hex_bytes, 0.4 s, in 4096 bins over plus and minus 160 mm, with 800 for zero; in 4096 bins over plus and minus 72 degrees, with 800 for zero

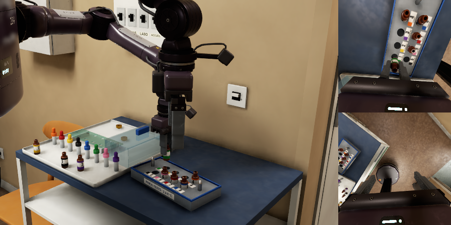R 17 266 698, 0 100 0, 5 0 -100, 110. L 3 519 1184, -1 100 0, -62 0 -78, 22. Base. Camera 620, 1 31 95, 100 -2 0

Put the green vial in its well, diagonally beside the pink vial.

7FB7FC7FD80080080000081480887C800800800FFF800800800
